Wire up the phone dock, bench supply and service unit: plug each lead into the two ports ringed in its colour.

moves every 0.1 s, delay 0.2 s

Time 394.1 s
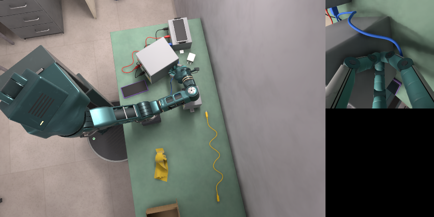C579 R523797364453573549477544413000t500495652i505503654m495503654e483765299

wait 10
R498500503
R496500505
R495500506
R493501508
R492501509
R490501510
R489501512
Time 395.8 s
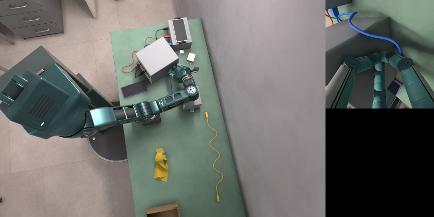C579 R522797365454574549477544413000t500496652i505503654m495503654e483766299

R487501514
R486501515
R485501516
R484501518
R483501519
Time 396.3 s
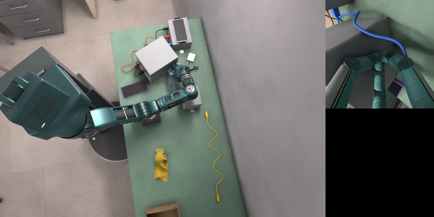C579 R521797366454574549476543413000t500496652i505503654m495503654e482767300

R482501519
R482501519
R481501518t500515492i479488485m520488485
R480501517
R480501517i480488485
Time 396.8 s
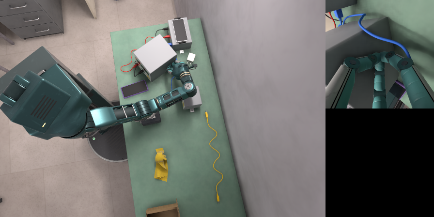C579 R520797370455574549476543413000t500495652i505503654m495503654e480767302

R480501517t500521487i472484476m527484477
R479501517t500523485i469482473m530483474
R479501517t500526482i466480468m533481469
R479501517t500529479i463479464m536479464
R479501515t500530477i462478461m538478462
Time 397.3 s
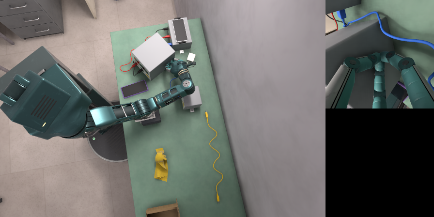C579 R518797373455574550476544413000t500495652i506504654m494503654e479768303

R480501513t500531477i461478460m538478461
R482501511t500531476i461478459m538478460
Rt500533475i460477457m540477457
Rt500533474i460477456
Rm540477456
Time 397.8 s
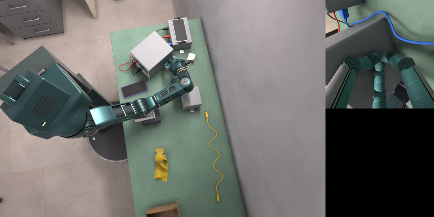C579 R516797376455574550476544413000t500495652i506503654m495503653e478768304

Rm540477457
Ri459477455m540477455
hold
hold
hold
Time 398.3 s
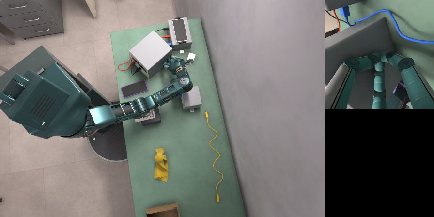C579 R515797377454574550477544413000t500495652i506503653m495503653e478768305

R497499498t500532475i461477457m539477458
R503496492t500519486i473485475m526485475
R509493488t500496497i498499493m502499493
R512490486t500483500i513508499m487508499
R511486488t500483501i514508500m486508500
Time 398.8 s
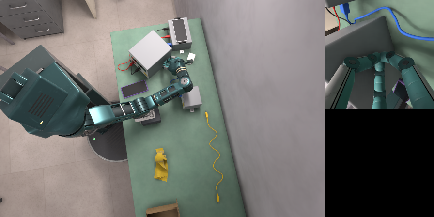C579 R515795375453573549477544413000t500495652i506503653m494503653e478768304

R508483492
R505481495t500495501
R503480495
R503481491
R503484485
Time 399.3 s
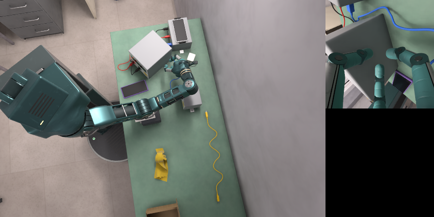C579 R519787370453573549477544413028t500477652i519511652m481511652e482765302

R502488475
R501491465501499501500
R500492457
R500493453501500502500
R500493456501500502500
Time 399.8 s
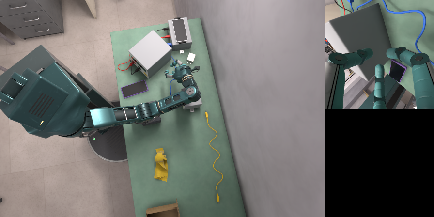C579 R520780357452573550477544413029t500477652i520512652m480511652e483766297

R500494461501500501500
R499495470
R500496479
R500498490500499501500
hold
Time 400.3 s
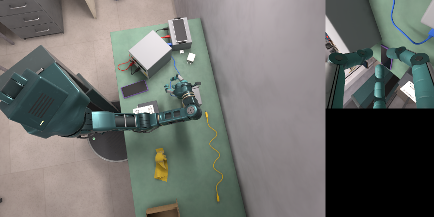C579 R520777337452571551476546414029t500477652i520512652m480511652e483769286

R500500500
hold
B500500499
B503500489
B509500471
B514499455
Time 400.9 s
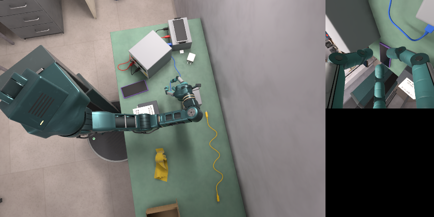C579 R520776335451571551476545414029t500477652i520512652m480511652e483769285

R502500496501501500500 B516499448
B514499452
B510500466
B505500485
R498500505 B503500504
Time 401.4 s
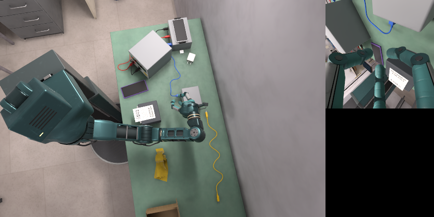C579 R529777313459570559463546419029t500477652i520512652m480511652e485769269

B505500519
B509500531
R501500499500499500500 B513500542
B516501552
B519501561
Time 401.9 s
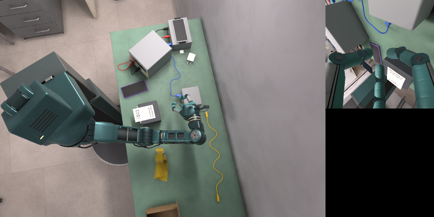C579 R530776313459571558465546418029t500477652i520512652m480511652e487769267

B522501568
B524501573
R500500500 B525502578
B525502580
B525502578
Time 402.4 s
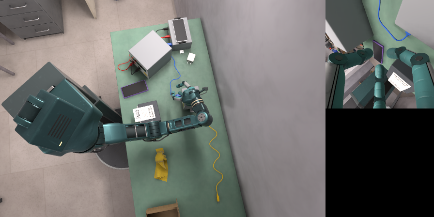C579 R528776330446571546485546412029t500477652i520512652m480511652e496769276

B524502575
B522502571
B521502565
B518501556
B515501546
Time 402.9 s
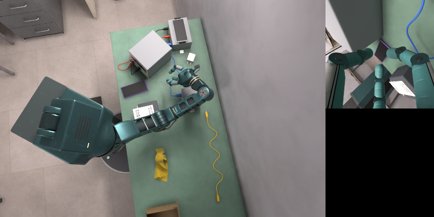C579 R519777350435570529510546412029t500477652i520512652m480511652e504769289

R500500500 B512501536
R500500500 B508501525
R501499499 B504500512
hold
hold
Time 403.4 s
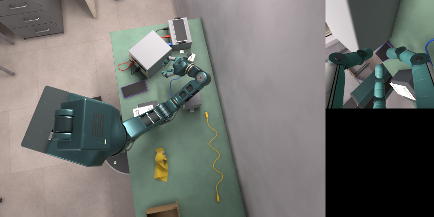C579 R512777360431570518525546415029t500477652i520512652m480511652e508769297

hold
hold
R501500499t500499500m499500500
R507500492502502499500i501500500
R514500483504504498500
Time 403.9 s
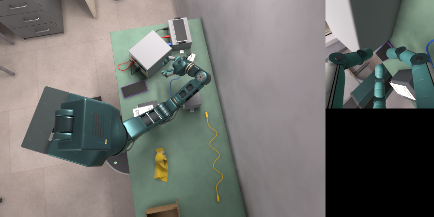C579 R512776360431571518525546415029t500477652i520512652m480511652e508769297

R523500472506506498500
R529501465507507497500
R533500461508508496500
R534500459509508495500
R534500458508509494500
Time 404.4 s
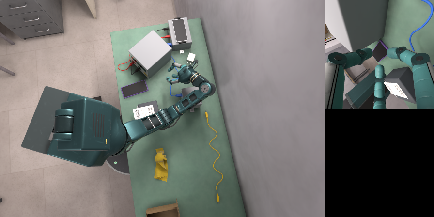C579 R521776349436571529520552417031t500476652i521512652m479512652e509772288

R533500458508510493500
R533500458508511493500
R534501458507511492500
R534504459506511492500
R533508460505511491500
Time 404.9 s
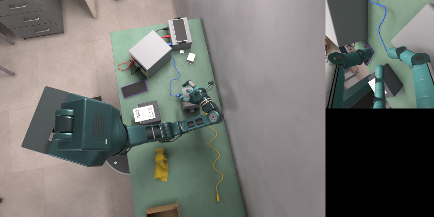C579 R540776327452571551512563423031t500476652i521512652m479512652e511775272

R533515462505510491500
R533520464504510492500
R532526468503510492500
R531531471502509492500
R527533475502508494500
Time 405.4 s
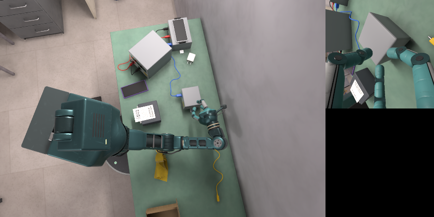C579 R558782306475571566507569428031t500476652i521512652m479512652e512775259

R523531479501507495500
R518525485501506495500
R513517489500504496500
R507508494
R502502499499501499500
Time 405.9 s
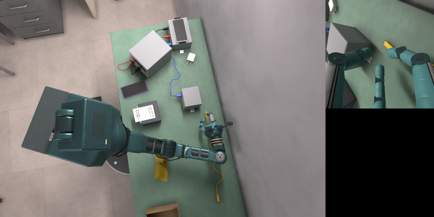C579 R572798293492570571505571430031t500476652i521512652m479512652e512774252

hold
hold
hold
hold
R500502507500499500500t500502499i497498499m502499499
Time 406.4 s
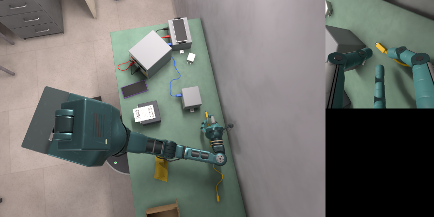C579 R574800292495571570505570429031t500476652i521512652m479512652e512774252

R499505514501497500500t500507497i491495496m508495496
R498506519501496500500t500503499i497498499m503498499
R498506519500497500500t500507498i492495497m508495497
R498508514500498500500t500496502i505503502m496502502
R499509507500499500500t500496502
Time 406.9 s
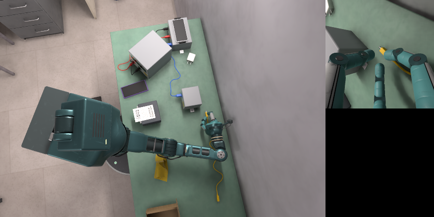C579 R573802298492570571508571430020t500481651i515509650m484509650e513774254

R500509502m494503503
R500508500
R500509500
R500508500
R500505500
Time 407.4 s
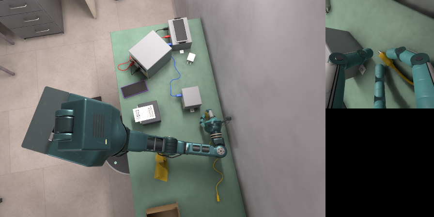C579 R573807301491570570509571430028t500477653i520511652m481511653e514773256

hold
hold
R500502500t500505500i496498500m504498500
R500503500i491495500
R500503500t500505500m504498500
Rt500505500i497498501m504498501
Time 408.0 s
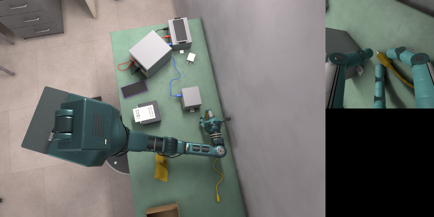C579 R573809301491570570509571430027t500478653i519511652m481511652e514773256

R500502500t500505500i497499500m503498501
Rt500501500m501500500
Rt500508495i487493493m510494493
Rt500516489i476486483m521488484
Rt500521487i471483477m527484479
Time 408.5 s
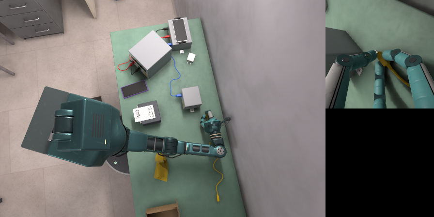C579 R573809301491570570509571430013t500486653i513507653m487508653e514773255

Rt500521486i465480468m533481471
Rt500519485i459476455m540477458
Rt500517486i460477456m539477459
Rt500514489i461478459m538478462
Rt500512491i462478461m537479463
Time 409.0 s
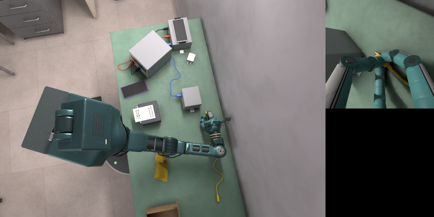C579 R573809301491570570509571430001t500501643i510506651m488507650e514773255

Ri461478460m538479463
R500495500i460478458m538479462
R500486500m539479461
R500479500
R500479500
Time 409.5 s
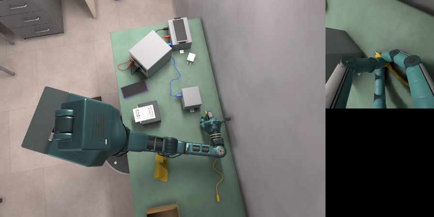C579 R573809301491571570508571430001t500502642i510506651m489507650e514773255

R500485500t500511493i460478458m539479462
R500493500i460478458m539479462
Rt500510493i460479458m539480462
Ri461479461m538480463
Rt500508495i462481464m536482467
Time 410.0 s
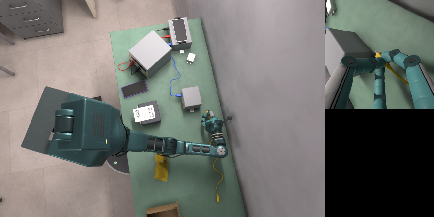C579 R573801301491571570509571430001t500502642i510506651m489507650e514774256

R500498500t500507496i463481465m536482467
R500493500t500506497i463482466m536482468e501493500
R500487500i464482467m535483469e501485500
R500481500t500505497i464483467m535483469e501479500
R500477500t500504498i465483469m534484471e501478500
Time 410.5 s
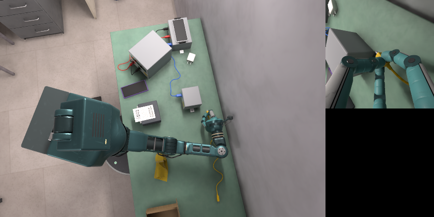C579 R573798301491570570509571430001t500502643i510506651m489507651e514773256

R500472500t500503499i466484471m533485473e501478500
R500475500t500502499i466484471m533485472e501479500
R500479500i466485471m533486473e500479500
R500480500i466485472m532486474e500479500
R500479500t500502499i466485472m533486473e500479500
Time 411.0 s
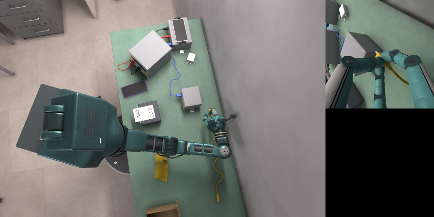C579 R573786301491571570509571430001t500501643i510506651m489507651e514761256

R500479500t500503499i465484470m534486472e500479500
R500479500i465484469m534485472e500479500
R500480500i464484468m534485471e500479500
R500479500i465484470m534485471e500479500
R500479500i465485470m534486471e500479500
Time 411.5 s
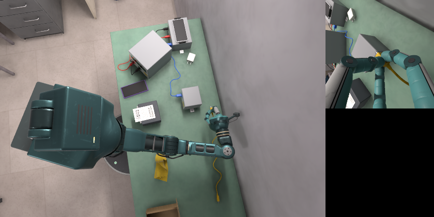C579 R573774301491571570509571430001t500501643i510506651m489507651e514750256

R500479500t500502500i465485471m534486472e500479500
R500479500i466485471m534486472e500479500
R500482500t500501500i466485471m534486472e500479500
R500487500i466486471m532487474e500480500
R499494500t500500501i467486473m532487475
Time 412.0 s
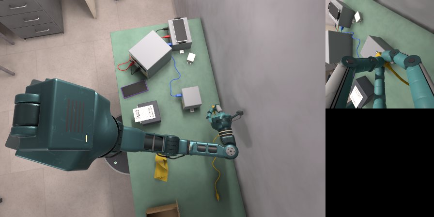C579 R573763301491571570509571430001t500501643i510506651m489507651e514739256

Rt500499501i467486473m532487474
R500500500t500500501i467486473m532487475
Ri467486473m532488475
Ri467486473m532488475
Ri467486473m532488475
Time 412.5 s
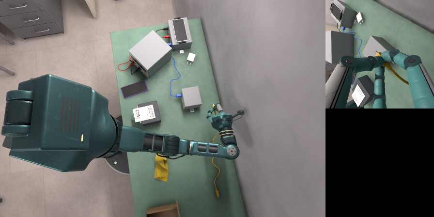C579 R573761301491571570509571430000t500500644i510506651m489507651e514734256

Ri467487474m531488476 B496500499
Rt500500501i468487474m531488476 B485500497
Ri468487475m531489477 B469500494
Ri468487475m530489477 B455500490
Rt500499501i469488476m530489478 B446501488
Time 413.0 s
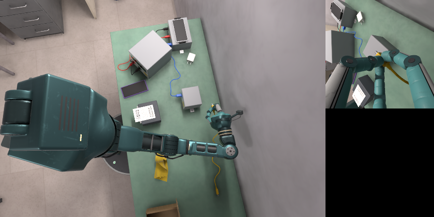C579 R570761301491570571508571430001t500499645i510506651m488507651e511734256

Ri470489477m529490479 B444501487
Rt500498501i471489478m528491480 B449501490
Ri471489479m528491481 B458500493
Ri471489479m528491481 B472500495
Rt500501500i469488476m530489478
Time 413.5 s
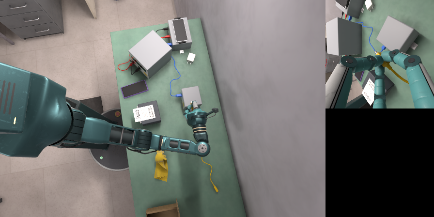C579 R543760305495571571506571430001t500498646i510506651m488507651e485734261

Rt500502499i467487474m531488476
Ri468487474m532488476
Ri469488475m530489477
Ri469488476m530489478
Ri469488476m530489478
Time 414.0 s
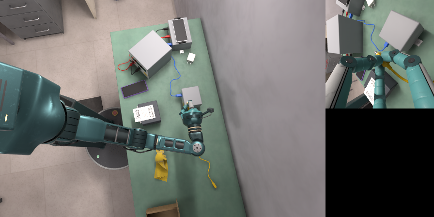C579 R540761305495570571505571430001t500498646i510506651m488507651e478734263

Rt500503498i468487475m531489477
Ri468487475m531489477
Ri468487475m531489477
Rt500503498i467487473m532488476
Rt500504498i467486473m533488475
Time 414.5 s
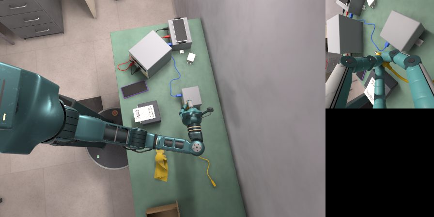C579 R540761305495571571505571430001t500498645i510506651m488507651e479734263

Ri467487473m532488475
R499501500500501500500i467487473m532488475
R498504500500505500500i467487473m532488475
R496508499500509500500i467487473m532488475
R494511499501513500500i468487474m532488476
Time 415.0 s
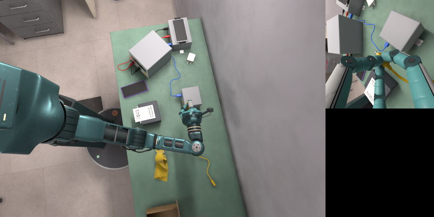C579 R540761305496571571504571430001t500498646i510506651m488507650e478734263

R493512500501516500500i468487475m532488476
R492512502500517500500t500503498i468487475m532488476
R492512502500518500500i468488475m531489477
R492513503500518500500i468488475m531489477
R493513503500517499500i468488475m531489477
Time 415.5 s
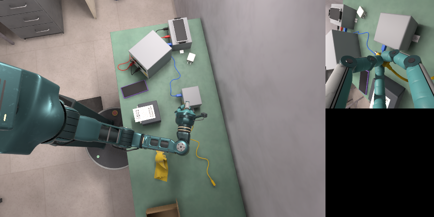C579 R537767305515570570485571431001t500498646i510506651m488507651e463743265

R493512504500517499500t500504497i467487473m532488475
R492512505500518500500i467487473m533488475
R492513505500518500500i466486472m533488474
R493513505500517500500t500505497i465486470m534487473
R493514505500517500500i464485469m535486471
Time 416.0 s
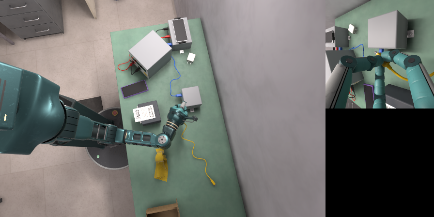C579 R534774307537570561464571440001t500499645i510506651m488507650e443750270

R493514505500518499500t500506496i464485468m536486470
R492514504500518499500i465485470m535486472
R492515504500518499500i465486471m534487472
R492516505500518499500i465485470m535487472
R492516504500518499500i463484467m536485469
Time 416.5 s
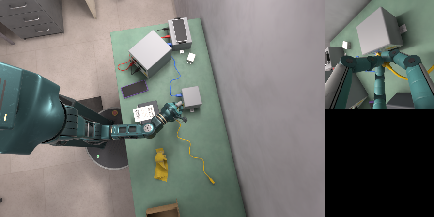C579 R530781309555570546447571454001t500499645i510506651m488507650e425752272

R493516503501518499500t500506496i462484466m537485468
R493517504501518499500i463484467m537485468
R493518504501518499500i464485468m536486469
R493518504501517498500i464485468m536486469
R494519503500517498500i463484466m537485468
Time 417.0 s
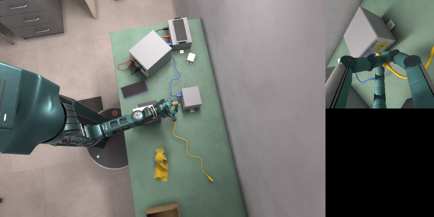C579 R526790311568569526436573475000t500499644i510506651m488507650e416751268

R496517503500515497500t500507496i462484465m538485467
R497513502500511498500i462484465m537485467
R498508501500507498500i463484467m537485468
R499504501500504499500t500506496i463485468m536486469
Ri464485469m536486470
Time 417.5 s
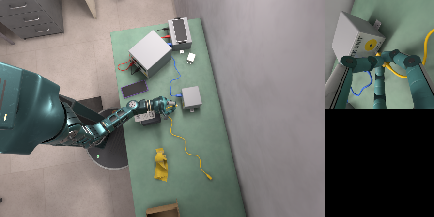C579 R524799313575566509435575491000t500500645i510506651m488507650e420751267

Rt500505497i464486470m535487471
Ri465486471m535487472
Rt500504498i465486471m535487472
Ri465486471m535487472
Ri465486471m535487472
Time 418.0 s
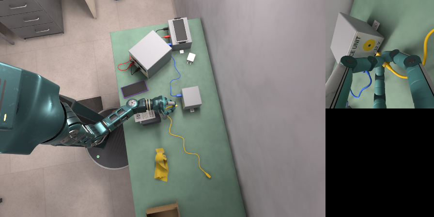C579 R524799313575565507435576493000t500499645i510506651m488507650e422751268

Ri465486471m535487472
Ri465486471m535487472
R501500500i465487471m535487472
R504501501t500503498i465487472m534488473
R508502503500500499500i466487472m534488473
R510503504i466487473m534488474
